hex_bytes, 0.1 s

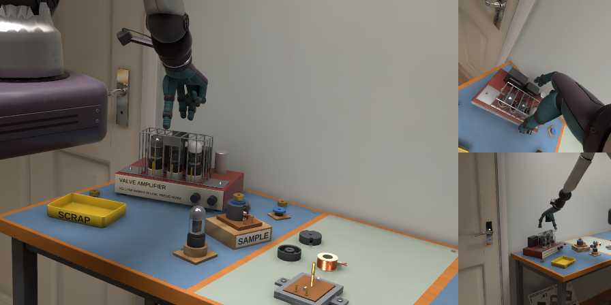R -90 293 1354, 0 100 0, 30 0 95, 96, tips 15 -12 123, 24 106 124, 6 104 126, -10 40 67, -21 39 60. Camera 473, 2 26 97, 100 -7 0

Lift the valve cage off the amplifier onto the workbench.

8008048138008008000078008518038047A88037FC7B37F9800800800800800800
